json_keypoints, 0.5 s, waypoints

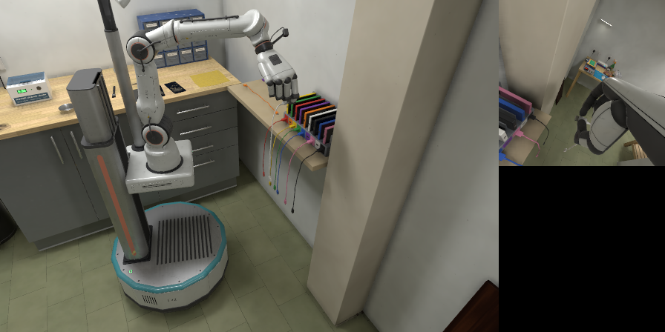R 566 -210 1164, 16 -1 -99, 27 -96 6, 1, tips 21 50 156, 26 80 158, 9 65 88, -14 62 79, -32 60 72. Base. Camera 241 -1273 1728, 13 78 -61, 98 -18 -1
{"arm": {"points": [546.6, -209.0, 1282.7, 563.3, -200.1, 1163.7, 569.0, -220.5, 1164.9], "thumb": [21.1, 49.8, 156.0], "index": [26.1, 80.1, 157.6], "middle": [9.3, 64.6, 88.4], "ring": [-14.4, 61.5, 79.2], "little": [-31.6, 59.7, 71.7]}, "base": [0.0, 0.0, 0.000]}

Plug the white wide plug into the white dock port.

{"arm": {"points": [535.1, -117.7, 1380.8, 548.7, -105.6, 1261.8, 559.4, -122.5, 1263.0], "thumb": [23.1, 59.3, 151.5], "index": [27.1, 71.6, 153.1], "middle": [9.3, 64.8, 87.8], "ring": [-14.6, 61.6, 79.2], "little": [-30.9, 59.7, 71.6]}}
